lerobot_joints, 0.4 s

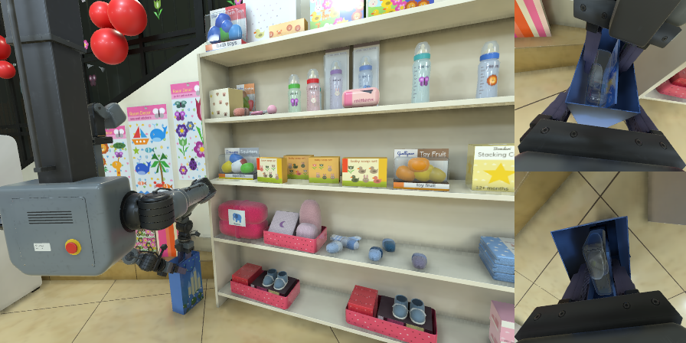R joints 91 13 -127 71 -49 13 -4, 570 -100 251, 3 10 -99, -38 -92 -11, 42. L joints 63 14 -115 91 6 -57 -84, 515 -81 235, 75 -32 -59, -39 -92 0, 83. Torso joints 16. Base. Camera -754 -651 937, 98 10 -15, 9 -99 -5
{"right_j1.pos": 90.9, "right_j2.pos": 12.5, "right_j3.pos": -126.7, "right_j4.pos": 70.6, "right_j5.pos": -49.0, "right_j6.pos": 13.3, "right_j7.pos": -4.3, "right_grip.pos": 44, "left_j1.pos": 63.3, "left_j2.pos": 13.9, "left_j3.pos": -115.5, "left_j4.pos": 91.0, "left_j5.pos": 6.2, "left_j6.pos": -56.6, "left_j7.pos": -84.0, "left_grip.pos": 89, "t1.pos": 15.5, "forward.pos": 0.0, "left.pos": 0.0, "turn_left.pos": 0.0}

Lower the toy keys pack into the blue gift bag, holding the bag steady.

{"right_j1.pos": 89.3, "right_j2.pos": 11.2, "right_j3.pos": -126.0, "right_j4.pos": 68.4, "right_j5.pos": -51.1, "right_j6.pos": 12.7, "right_j7.pos": -5.2, "right_grip.pos": 36, "left_j1.pos": 63.2, "left_j2.pos": 13.8, "left_j3.pos": -115.8, "left_j4.pos": 90.8, "left_j5.pos": 6.4, "left_j6.pos": -56.4, "left_j7.pos": -84.1, "left_grip.pos": 85, "t1.pos": 16.2, "forward.pos": 0.0, "left.pos": 0.0, "turn_left.pos": 0.0}
